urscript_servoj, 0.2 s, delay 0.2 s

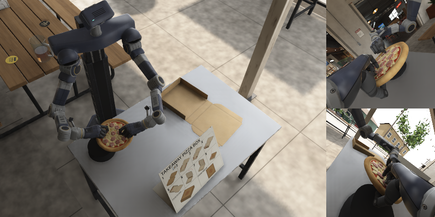R joints 57 45 -48 81 99 -92 -68, 485 -203 966, 11 47 -87, 19 85 49, 31, tips 16 15 107, 16 79 108, 6 44 74, -10 40 66, -22 40 60. L joints 4 65 -48 40 107 -81 -82, 555 -87 965, -11 -47 -87, 19 85 -48, 30, tips 16 -16 107, 16 -78 107, 6 -44 74, -10 -40 66, -21 -39 60. Torso joints 575. Base. Camera 1420 -409 2389, -51 34 -79, 52 86 4
servoj([0.9950, 0.7790, -0.8422, 1.4143, 1.7294, -1.5999, -1.1946]) # right
rq_move(172) # right
set_thumb([0.016, 0.015, 0.107]) # right
set_index([0.016, 0.079, 0.108]) # right
set_middle([0.006, 0.044, 0.074]) # right
set_ring([-0.010, 0.040, 0.066]) # right
set_little([-0.022, 0.040, 0.060]) # right
servoj([0.0644, 1.1394, -0.8379, 0.6945, 1.8762, -1.4107, -1.4231]) # left
rq_move(175) # left
set_thumb([0.016, -0.016, 0.107]) # left
set_index([0.016, -0.078, 0.107]) # left
set_middle([0.006, -0.044, 0.074]) # left
set_ring([-0.010, -0.040, 0.066]) # left
set_little([-0.021, -0.039, 0.060]) # left
set_torso([0.575])
set_base([0.000, 0.000, 0.0000])

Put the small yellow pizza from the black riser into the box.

servoj([0.9942, 0.7801, -0.8433, 1.4184, 1.7275, -1.5986, -1.1903]) # right
rq_move(174) # right
set_index([0.015, 0.078, 0.108]) # right
set_ring([-0.010, 0.041, 0.066]) # right
set_little([-0.021, 0.039, 0.060]) # right
servoj([0.0675, 1.1394, -0.8386, 0.6980, 1.8756, -1.4119, -1.4211]) # left
rq_move(178) # left
set_thumb([0.015, -0.016, 0.106]) # left
set_index([0.016, -0.077, 0.107]) # left
set_middle([0.006, -0.044, 0.075]) # left
set_little([-0.022, -0.039, 0.059]) # left
set_base([0.000, 0.004, 0.0036])
